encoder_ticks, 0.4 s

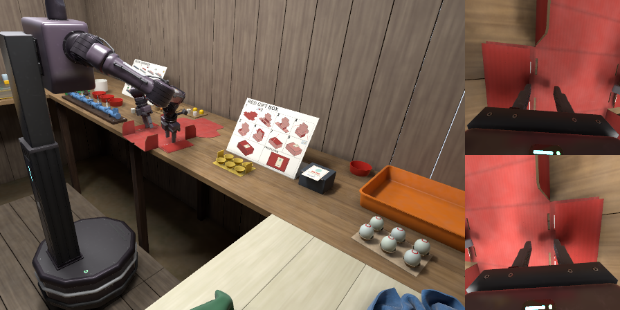R joints 50 44 -76 90 -57 -20 122, 479 -140 32, 14 25 -96, 3 -97 -25, 45. L joints 60 37 -90 89 -54 -18 131, 481 87 32, 13 -25 -96, -4 -97 25, 46. Torso joints 819. Base. Camera -384 -1446 698, 65 62 -44, 71 -70 6
2621,2547,1180,3078,1394,1816,3432,45,2734,2464,1025,3057,1437,1839,3535,46,819,0,0,2048

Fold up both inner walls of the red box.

2633,2576,1198,3117,1361,1824,3454,5,2751,2493,1044,3094,1404,1852,3551,6,819,0,0,2048
